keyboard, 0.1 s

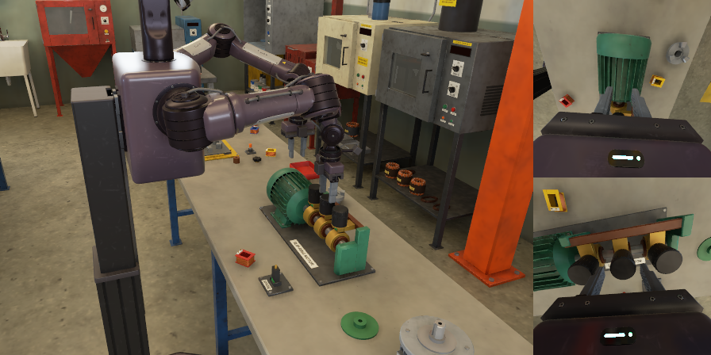R 201 631 1254, 1 100 0, 29 0 -96, 64. L 116 581 1477, 1 100 0, 93 -1 36, 34. Base. Camera 850, 0 42 91, 100 -1 0

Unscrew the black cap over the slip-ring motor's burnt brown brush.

R> f9 s1
